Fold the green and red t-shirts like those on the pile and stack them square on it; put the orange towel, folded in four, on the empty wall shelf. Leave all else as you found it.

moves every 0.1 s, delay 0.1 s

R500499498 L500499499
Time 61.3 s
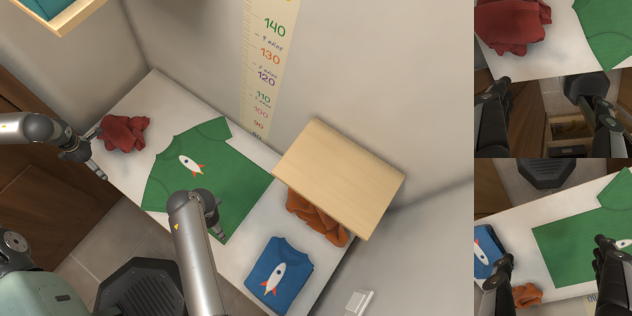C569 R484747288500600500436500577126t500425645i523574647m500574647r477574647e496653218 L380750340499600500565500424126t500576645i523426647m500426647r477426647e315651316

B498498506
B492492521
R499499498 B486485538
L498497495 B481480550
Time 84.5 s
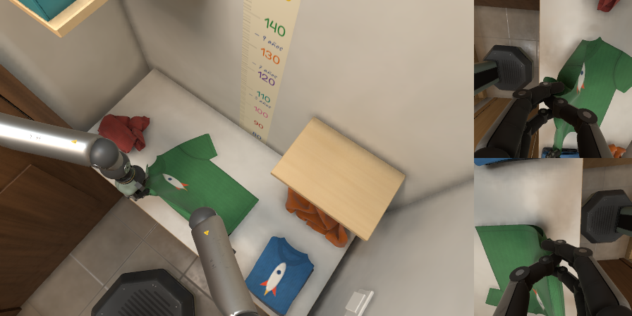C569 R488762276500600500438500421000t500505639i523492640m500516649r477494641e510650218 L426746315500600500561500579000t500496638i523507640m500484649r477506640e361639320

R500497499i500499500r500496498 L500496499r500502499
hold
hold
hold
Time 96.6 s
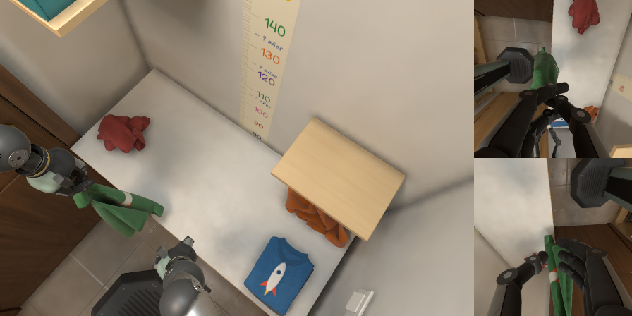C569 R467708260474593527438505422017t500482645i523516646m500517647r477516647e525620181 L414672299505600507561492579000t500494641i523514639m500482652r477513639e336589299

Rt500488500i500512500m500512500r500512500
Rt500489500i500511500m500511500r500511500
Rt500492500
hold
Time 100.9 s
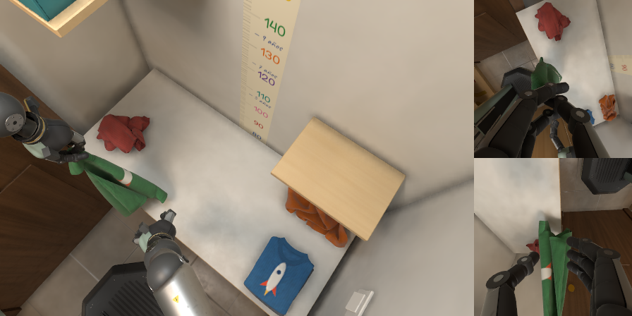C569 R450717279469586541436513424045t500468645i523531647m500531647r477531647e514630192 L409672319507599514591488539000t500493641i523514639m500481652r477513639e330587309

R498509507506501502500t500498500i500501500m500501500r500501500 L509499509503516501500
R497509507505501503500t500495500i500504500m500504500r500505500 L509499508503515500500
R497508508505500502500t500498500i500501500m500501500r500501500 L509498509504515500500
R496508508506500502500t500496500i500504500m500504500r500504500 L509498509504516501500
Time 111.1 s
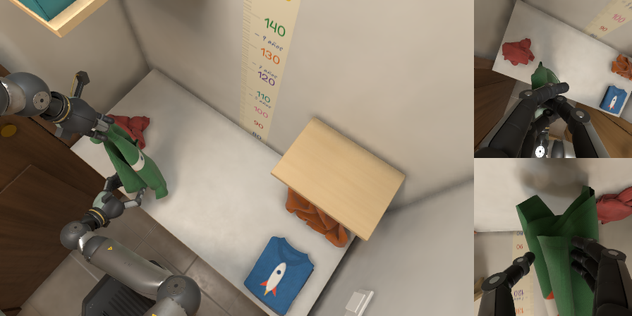C569 R420746316540553575412500547058t500461645i523537647m500537647r477538647e473689233 L422671333516597521594492468000t500492641i523514639m500481652r477513639e338587309

hold
hold
hold
hold
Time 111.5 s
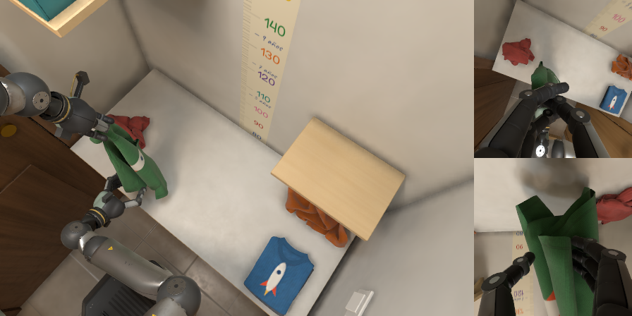C569 R420746316539553575412500547058t500461645i523537647m500537647r477538647e473689233 L422671333516597521594492468000t500492641i523514639m500481652r477513639e338587309

hold
R501498498
hold
R500499498
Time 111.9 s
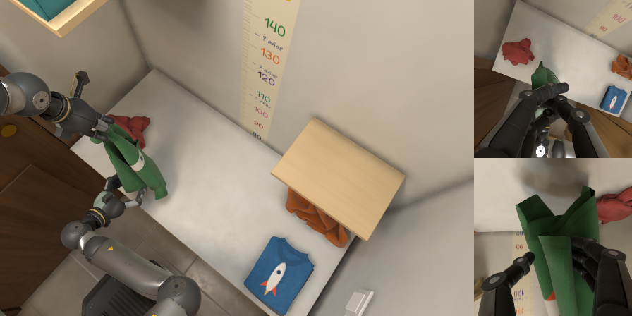C569 R421745316539553575412500547058t500461645i523537647m500537647r477538647e473689233 L422671333516597521594492468000t500493641i523514639m500481652r477513639e338587309

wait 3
Rt500501500i500499500m500498500r500498500
Rm500499500r500499500
Rt500505500i500497500m500497500r500497500
Rt500503500
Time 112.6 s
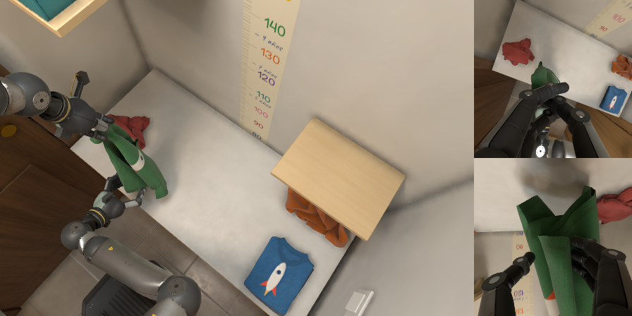C569 R420746316539553575412500547057t500462645i523537647m500536647r477537647e473689233 L422671333516597521594492468000t500492641i523514639m500480652r477513639e338587309

Rt500504500m500497500
Rt500501500m500499500
Rt500501500i500499500m500498500r500498500
Rt500503500i500495500m500497500r500495500
Ri500498500r500498500
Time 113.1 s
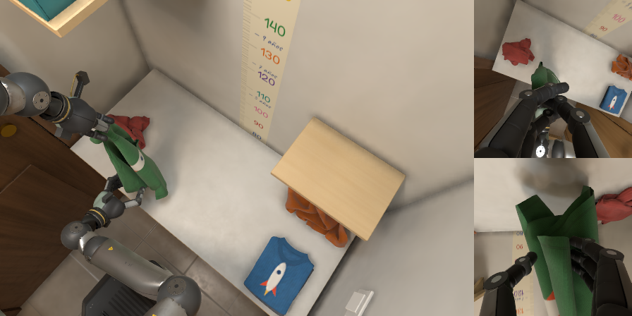C569 R420746316539553575412500547050t500465645i523535647m500533647r477534647e473689233 L422671333516597521594492468000t500492641i523514639m500481652r477513639e338587309

Rt500501500
Rt500503500i500497500m500497500r500497500
Rt500505500i500495500m500495500r500494500
Ri500495500
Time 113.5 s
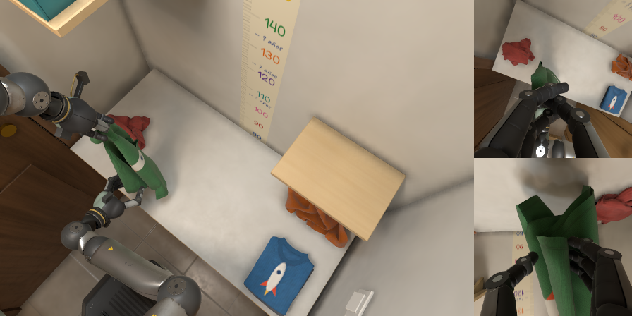C569 R420746316539553575412500547045t500468645i523531647m500530647r477531647e473689233 L422671333516597521594492468000t500492641i523514639m500481652r477513639e338587309

Rt500503499i500498499m500497499r500498499
Rt500501500i500499500m500498500r500499500
Rt500504500i500496500m500496500r500496500
Rt500504500
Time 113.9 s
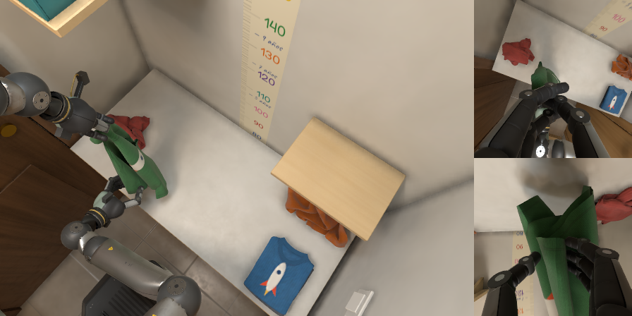C569 R420746316539553575412500547037t500471645i523528646m500526647r477527647e473689233 L422671333516597521594492468000t500493641i523514639m500481652r477513639e338587309

Rt500501500i500499500m500499500r500499500
Rt500505499i500498499m500497499r500498499
Rt500501500i500499500m500499500r500499500
Rt500502500m500498500
Rt500506498i500497499m500496499r500496499
Rt500511496i500494498m500493498r500493498
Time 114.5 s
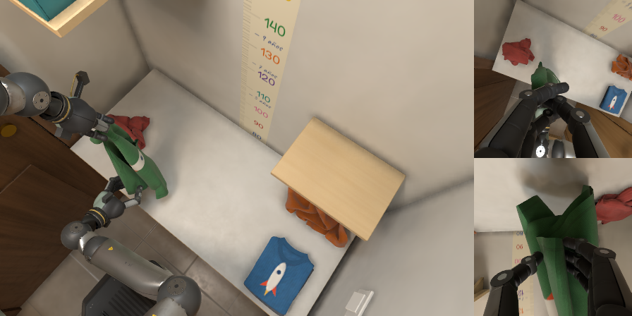C569 R420746316539553575412500547029t500476645i523524646m500522647r477523647e473689233 L422671333516597521594492468000t500492641i523514639m500481652r477513639e338587309

Rt500512496i500493498m500493498r500493498
Rr500495499
Rt500506499i500496500m500496500r500496500
Rt500504500i500497500m500497500r500497500
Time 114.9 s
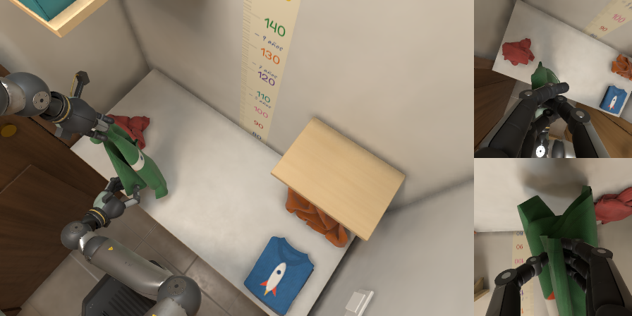C569 R420746316539553575412500547011t500487641i523517644m500515645r477516645e473689233 L422671333516597521594492468000t500493641i523514639m500481652r477513639e338587309

Rt500503500i500497500m500497500r500497500
Rt500504500i500496500m500496500r500497500
Rr500497500
Rt500503500i500497500m500497500r500497500
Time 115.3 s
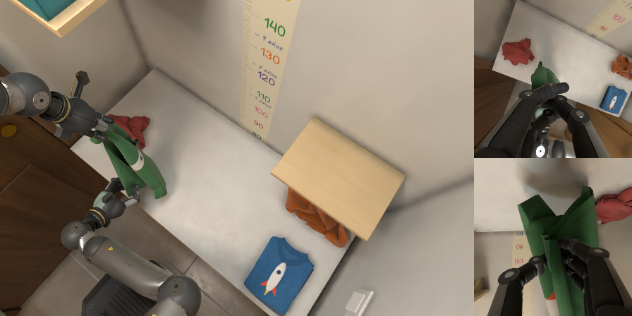C569 R420746316539553575412500547003t500491641i523514645m500511645r477513645e473689233 L422671333516597521594492468000t500492641i523514639m500481652r477513639e338587309

Rt500503500i500497500m500497500r500496500
Rt500504499i500497500m500496499
Ri500497500r500497500
Rt500504499i500497500m500495499r500497500
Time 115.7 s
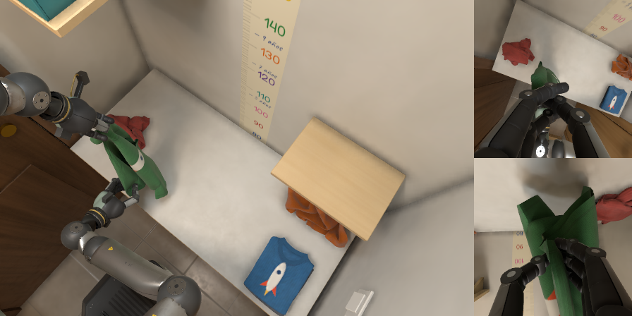C569 R420746316539553575412500547000t500492641i523510645m500510646r477509645e473689233 L422671333516597521594492468000t500491641i523514639m500480652r477513639e338587309

Rt500505499
Ri500498499m500494498r500498499
Rt500506498i500498499m500493498r500498499
Ri500498500
Ri500498500r500498500
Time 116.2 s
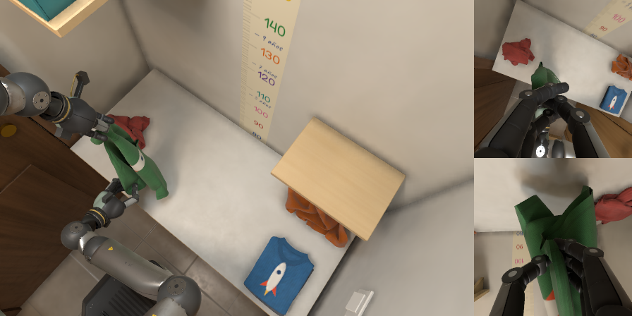C569 R420746316539553575412500547000t500493642i523508644m500511646r477506644e473689233 L422671333516597521594492468000t500493641i523514639m500481652r477513639e338587309

hold
Rt500506497m500492497
Ri500499500
hold
Rr500499500
Ri500499500
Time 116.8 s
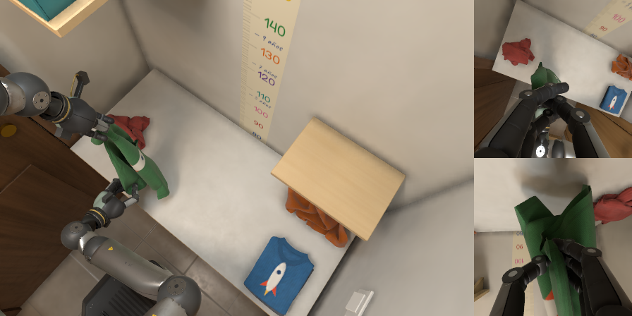C569 R420746316539553575412500547000t500493642i523506644m500511646r477504644e473689233 L422671333516597521594492468000t500491641i523514639m500480652r477513639e338587309

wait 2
Rm500491498
hold
Rt500507497m500491497
Re503497500
Ri500499500r500499500
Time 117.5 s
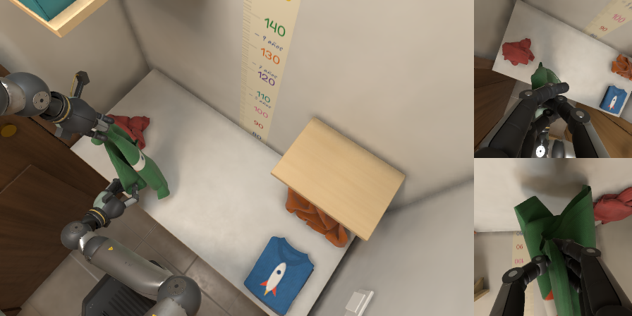C569 R420746316539553575412500547000t500493642i523505644m500511647r477504644e473689233 L422671333516597521594492468000t500492641i523514639m500481652r477513639e338587309

hold
Rt500507497
hold
Rr500499499
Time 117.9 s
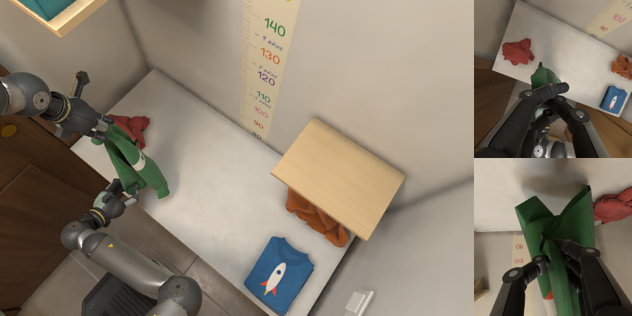C569 R420746316539553575412500547000t500493642i523504644m500511647r477504645e474688233 L422671333516597521594492468000t500492641i523514639m500481652r477513639e338586309

R500499499501500500500e500499501
R502498497500498500500t500507497m500490497e505498498 L500499498500498500500
R506495493498495499500e509495497 L501499497499496499500
R512493488495492499500e518495490 L501499496499494499500
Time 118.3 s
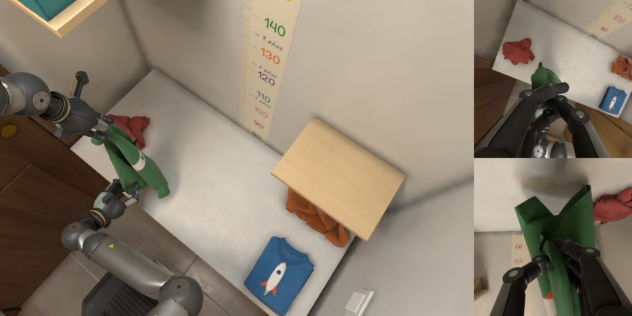C569 R421745315538553576411500545000t500493642i523504644m500511647r477503644e475687233 L422671333516597521595491470000t500493641i523514639m500481652r477513639e338586309

R519489483493488498500t500508497i500499500m500490496r500499500e529495479 L501499496499492498500
R522488482492487498500e533497472 L502499496499490498500
R520488482492486498500 L502499495498490498500
R520487483492486498500m500489496 L501498495498490498500
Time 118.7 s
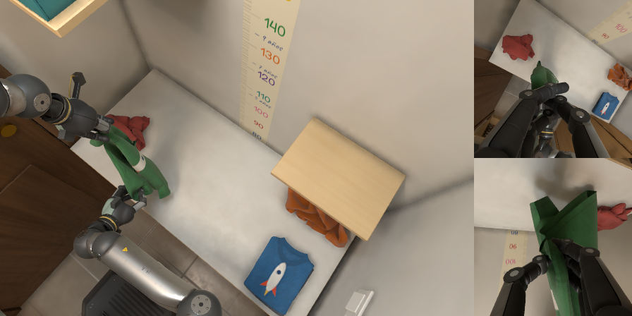C569 R428741309526560575404506529000t500494643i523504644m500511648r477503644e485685226 L423671332516597521598488483000t500492641i523514639m500481652r477513639e338587309

R520486484492486498500i500499500r500499500 L500499495499490498500
R520486484493486498500e519498472 L501499496499490498500
R520486484493487497500e518491480 L501499496498490498500
R521485485492488496500r500499500e516486487 L501499496498489498500
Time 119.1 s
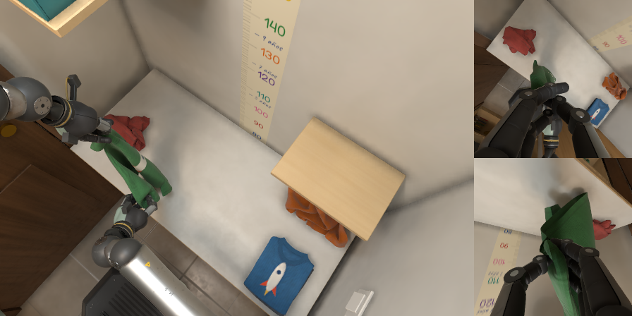C569 R436736302512568572401511506000t500494643i523503644m500511648r477502644e496685212 L423671331516597521599484498000t500491641i523514639m500480652r477513639e338588310

R521485485491489496500e516480492 L501499496498489498500
R522484485491489495500t500508497m500488496e517472494 L500499495498489498500
R523483485492489494500e517469493 L500499495499489497500
R524482485492490494500t500508496 L500499495499489497500
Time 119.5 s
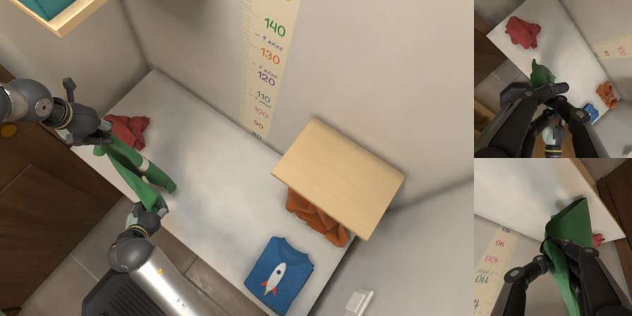C569 R446729295505576564402518487000t500494643i523503644m500512648r477502644e503677207 L424671330515597520597481515000t500492641i523514639m500481652r477513639e339588310

R523482486492490494500t500509496i500499500r500498500e513471492 L501499494498490498500
R524481487492489494500e513463491 L501499494498489498500
R523481488491489494500m500487495e512463492 L501499495498489498500
R522480488491489494500i500499499r500499499e509461493 L500499495498489498500
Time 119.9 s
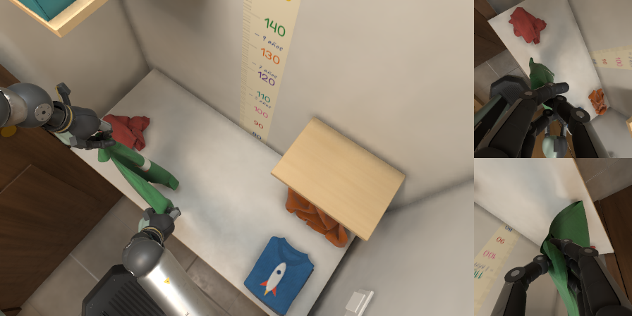C569 R457722289503583555408523469000t500495643i523502644m500512648r477501645e510662203 L424671328516597521592478532000t500492641i523514639m500481652r477513639e340588311

R520480489491490494500e508457494 L500499494498489498500
R519479489491490494500 L500500494498489498500
R519478490491490494500e500455498 L501499494498489498500
R518478490490491494500e498448498 L501500493497488498500t500484487
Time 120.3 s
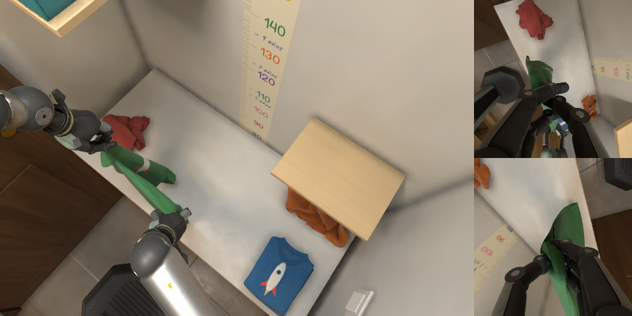C569 R466713284502590544416526452000t500495643i523502644m500512648r477500644e513646200 L425671326515597520585477547000t500492640i523514639m500481652r477513639e341588311

R518474491490491493500m500486495e493450501 L502498493497488498500
R517474491490490493500e491455501 L502498493497488499500
R516475492490490494500e488456501 L501499492497488499500
R516474492490491494500e485458503 L502500492497488499500
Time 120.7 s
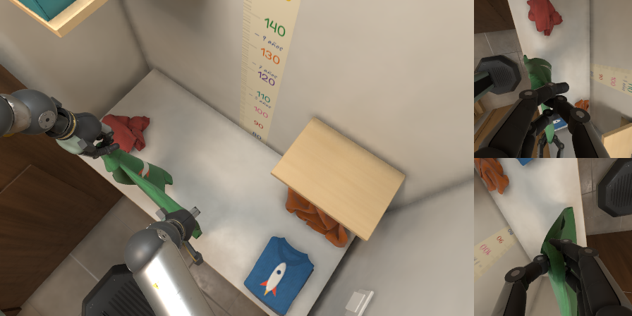C569 R475703280506595531427525436000t500495643i523502644m500512649r477500644e511624199 L426671323514597519574478563000t500492640i523514639m500481652r477513639e342589311

R515473493490491493500e482459504 L502500492497489499500
R512476494491492494500e481463505 L502499493498490499500
R509481495494494496500e483470503 L501499494498492499500e504497497
R505488497496496497500e489481502 L500499496499495499500e502496496
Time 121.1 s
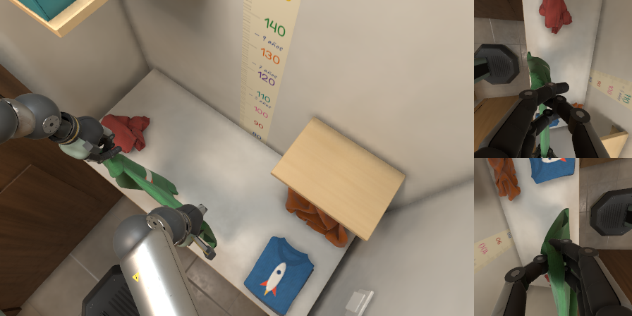C569 R481692277511598519438521425000t500495643i523502644m500512649r477500644e504606199 L427671320512598517563479575000t500491640i523514639m500481652r477513639e345589311

R502494498
hold
hold
hold
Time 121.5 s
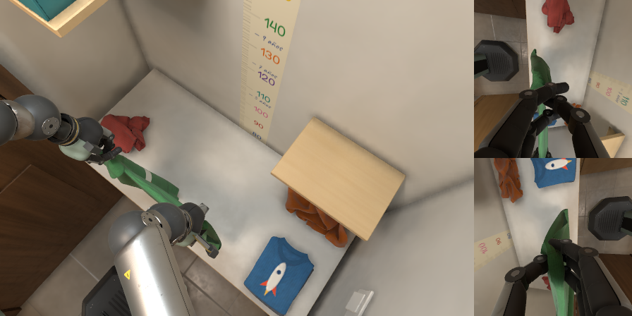C569 R482690277512598517440521423000t500495643i523502644m500512649r477500644e501601199 L428671319512598517560479577000t500492640i523514639m500481652r477513639e345588310

hold
hold
R498500499
hold
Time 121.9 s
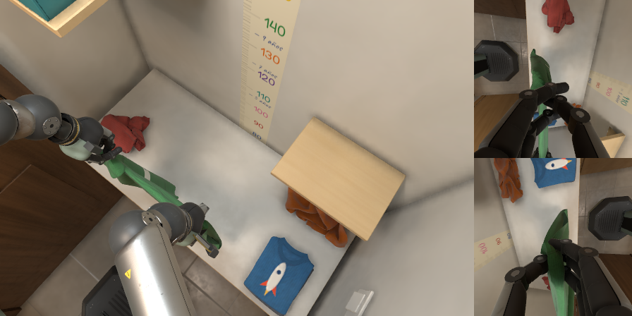C569 R482690277512598517440521423000t500495643i523502644m500512649r477500644e501601199 L428671320512598517560479577000t500492640i523514639m500481652r477513639e345588310

hold
L499499499
hold
hold
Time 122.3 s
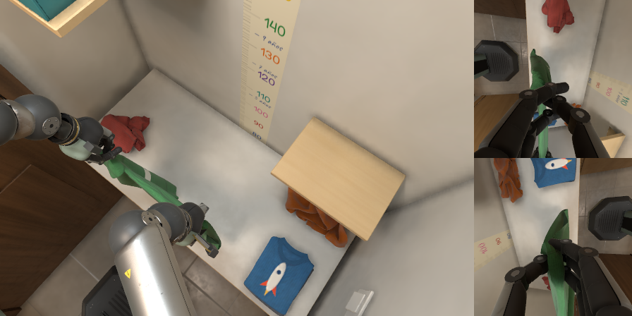C569 R482690277512598517440521423000t500495643i523502644m500512649r477500644e501601199 L428671320512598517560479577000t500491640i523514639m500481652r477513639e345588310

hold
hold
hold
R499499499
R497499497 L497499496
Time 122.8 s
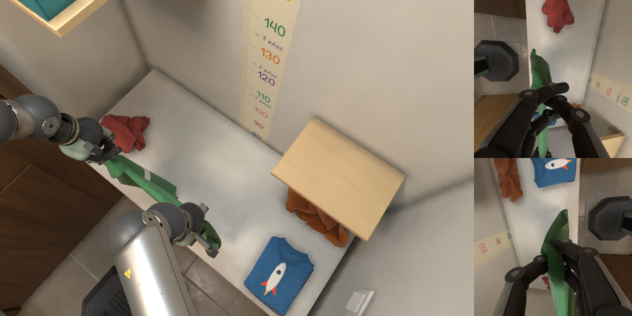C569 R482690277512598517440521423000t500495643i523502644m500512649r477500644e501601199 L428671320512598517560479577000t500492640i523514639m500481652r477513639e345588310

R493500491499500501500 L493500491499500501500
R488501484498500501500 L488501485498500501500
R483503477498500502500 L482503478497500502500
R480505475497500503500 L479505474497500503500
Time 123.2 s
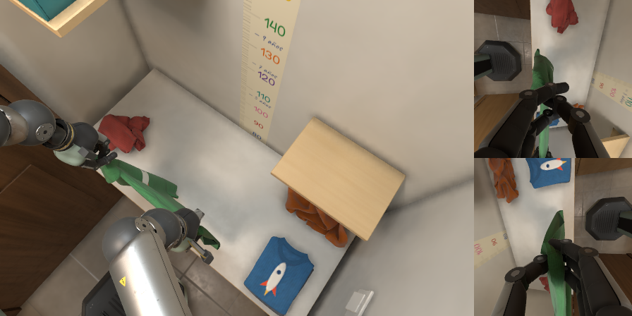C569 R478691272511598515440518422000t500495643i523502644m500512649r477500644e501601198 L424672315511598515561481577000t500492640i523514639m500481652r477513639e343588310

R480508476496500503500 L480507474497500503500
R482510478496500503500e502502499 L483509477496500502500e495502502
R486512481497500503500e501503500 L486512482496500503500
R489513485497500502500 L488513486496500503500
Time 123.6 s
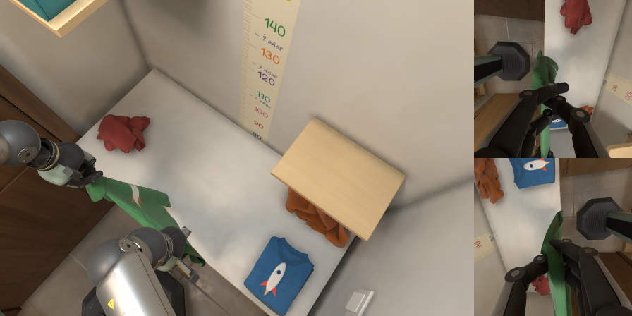C569 R470695262507599510439512422000t500495643i523502644m500512649r477500644e503602196 L416676305507599510561488578000t500492640i523514639m500481652r477513639e339589311

R491515489497500502500 L491515489497500502500
R493517492497500502500 L493517491497500502500
R494521492498500502500 L493521492497500502500
R494525493498500502500 L494525493498500501500
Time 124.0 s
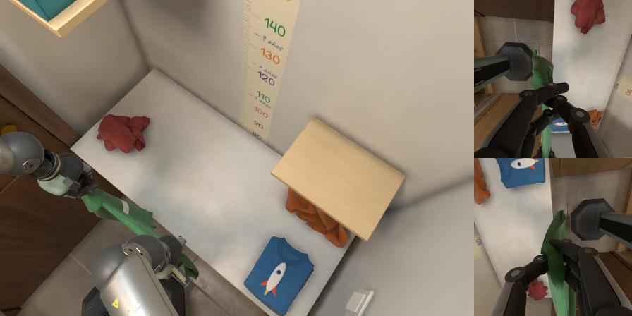C569 R467702258504600505439507421000t500495643i523502644m500512649r477500644e504605197 L412683300504600505561494579000t500492640i523514639m500481652r477513639e339592313

R495528493 L495528493498500501500
R496530494499500501500 L495530494498500501500e511513507
R496532495498500502500 L496531495498500501500
R496531497e502517512 L497530496498500501500
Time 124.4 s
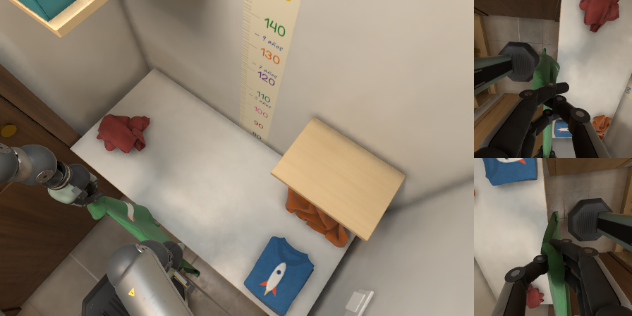C569 R465716255502600503438503421000t500495643i523502644m500512649r477500644e506612201 L410697298502600502562497579000t500491640i523514639m500481652r477513639e342597317

R497530497499500501500 L498530496498500502500
R499529499499500501500 L498529498
R500528500499500501500 L500528500
R501528502 L502528502
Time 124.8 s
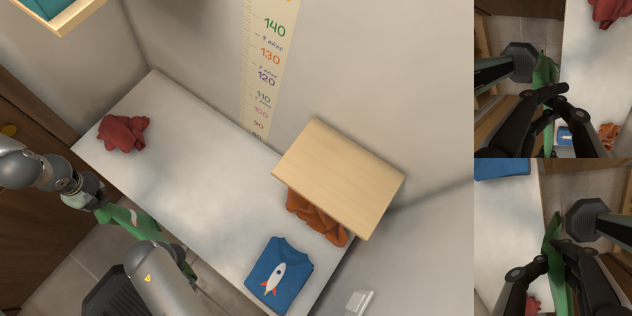C569 R464729255500600500438500421000t500495643i523502644m500512649r477500644e507620206 L410710297499600500562500579000t500492640i523514639m500481652r477513639e348604320

R503529504 L503527504
R504528506 L504527506e512516505
R505528507 L506527508e513516504
R507527509 L508526510e513517504
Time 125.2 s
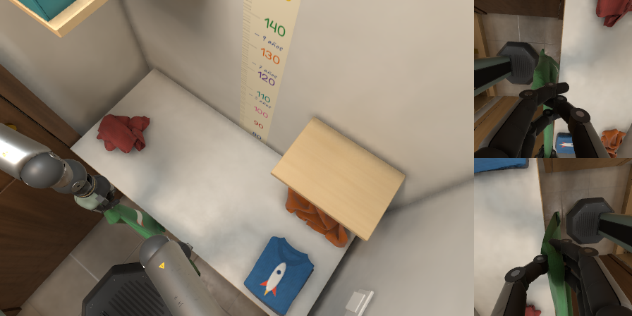C569 R466742257499600500439500421000t500495643i523502644m500512649r477500644e507629210 L412723300499600500562500579000t500492640i523514639m500481652r477513639e353612323

R507525509 L509524510e513517503
R507522509 L508524510e511517503
R507520509501500499500 L508522510500500499500e510516502
R506518509502500499500 L509520511501500498500
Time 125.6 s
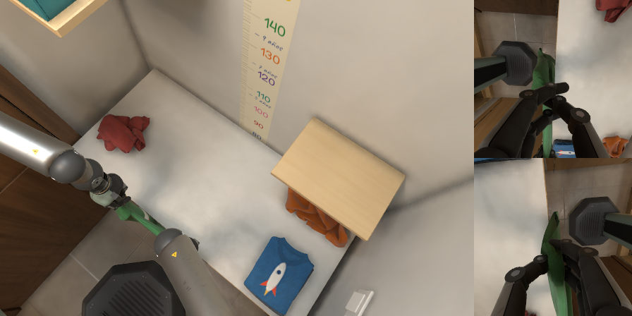C569 R470753262500600500439500421000t500495643i523502644m500512649r477500644e506637214 L416734305499600500562500579000t500491640i523514639m500481652r477513639e358619325

R506515509503500498500e500516502 L510518513502500498500
R507514509503500498500e501519500 L511518514503500497500
R507513509504500498500 L513516515504500497500e505517503
R508512510504500497500 L514516517504500497500e504524504
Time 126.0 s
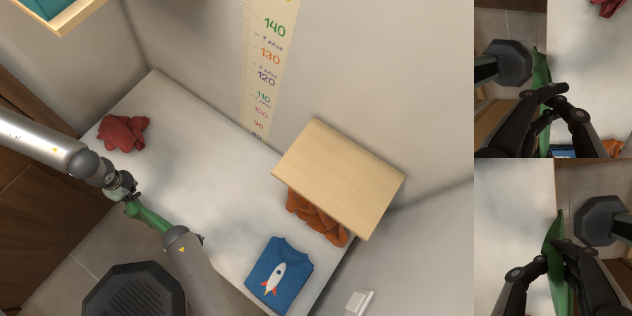C569 R473761266502600504439504421000t500495643i523502644m500512649r477500644e506644215 L421743311503600504562496578000t500492640i523514639m500481652r477513639e361625325

R508511511503500497500 L514515518503499497500e502527504
R508511510503500497500 L514514520503499497500e504525502
R508510511504500497500 L515514521504500497500e507520500
R509509512504500498500 L516514520504500497500e510513498
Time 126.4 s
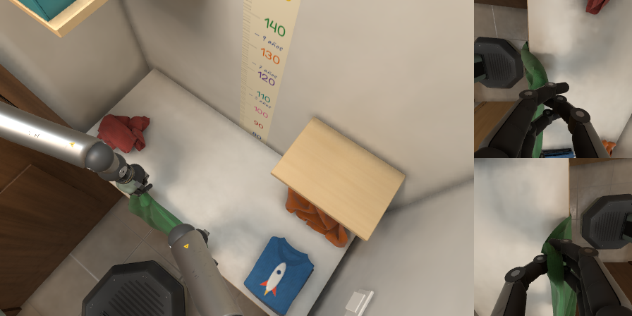C569 R477766271506599509439511421000t500495643i523502644m500512649r477500644e505647217 L427750320506599508561490579000t500492640i523514639m500481652r477513639e363635327

R509508512504500498500 L516513519503500497500
R509508512503500497500 L516512518504500497500
R510508513503501497500 L515512519504500497500
R510507514503500498500 L515512519504500497500
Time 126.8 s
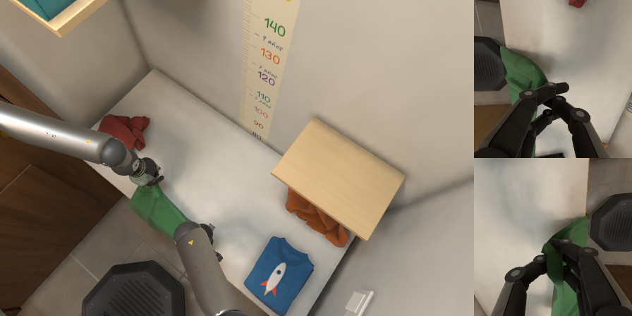C569 R481770277510599513440517422000t500495643i523502644m500512649r477500644e504650219 L435756329510599514561483578000t500491640i523514639m500481652r477513639e367641326

R511507514503500498500e498505502 L515512519504500497500e506520498
R511507514503500498500 L515511518504500496500e504521498
R512507515503500498500 L514511520504500496500
R512506516503500498500e496514503 L515510520504500497500
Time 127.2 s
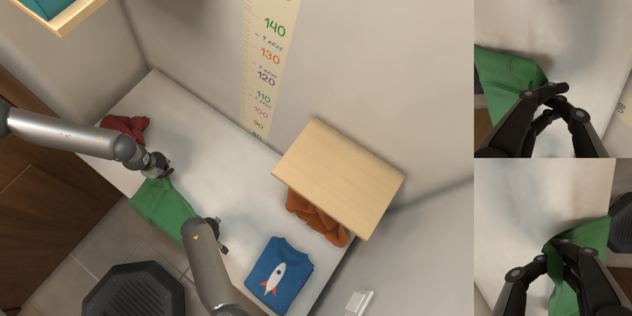C569 R487774284513598517440522423000t500495643i523502644m500512649r477500644e502653221 L442762338515597519560476577000t500492640i523514639m500481652r477513639e370648325

R512506516503500498500e496517502 L515511519504500497500
R513506516503500498500e495512504 L516510519504500497500
R513505517503500498500e492510509 L516510519504500497500
R514505518503500498500 L516509520505500496500
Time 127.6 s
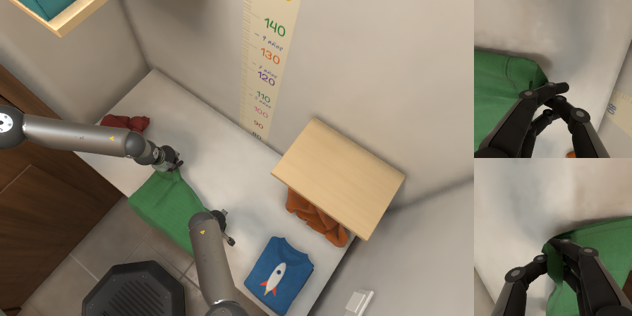C569 R493777292515596521441526424000t500495643i523502644m500512649r477500644e501658222 L449767347518595524559470575000t500491640i523514639m500481652r477513639e374653322

R514504519503500498500 L515509520505500496500e508522492
R514504519502500497500 L515509520504500497500
R515503519503500497500 L515509520504500497500
R514503517503500498500 L515507519504500497500
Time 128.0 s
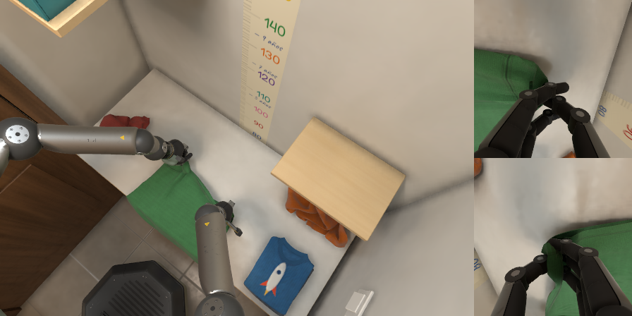C569 R499779301519595525442531425000t500495643i523502644m500512649r477500644e497662225 L456771357523593530557463573000t500491640i523514639m500481652r477513639e379661319

R512502514 L511506515503500497500
R506500509501500499500 L508502509502500498500
R502499503
L499498500501500499500
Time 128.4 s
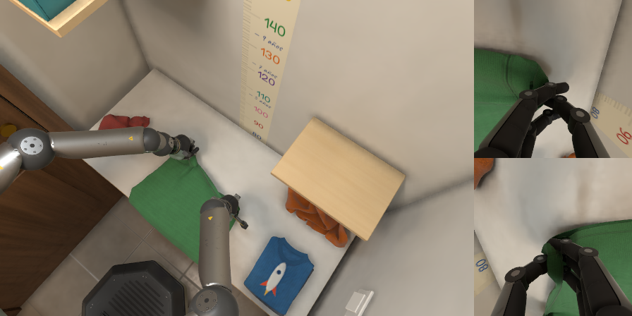C569 R504780306520594527442534426000t500495643i523502644m500512649r477500644e494664228 L461774363525591533556459572000t500492640i523514639m500481652r477513639e384666314

R499499499501500500500 L498499499
hold
hold
hold
